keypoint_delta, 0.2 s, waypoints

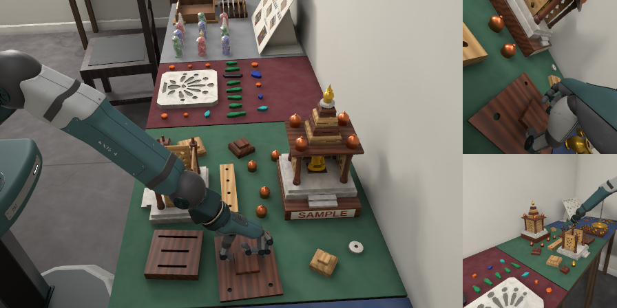R 8 743 484, 2 97 -24, 99 1 11, 38, tips 15 11 114, 15 83 115, 6 44 74. Base. Camera 766, -2 66 75, 100 4 0

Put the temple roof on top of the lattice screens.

R499500500496500498505501500t500500500i500500500m500500501 B500500500
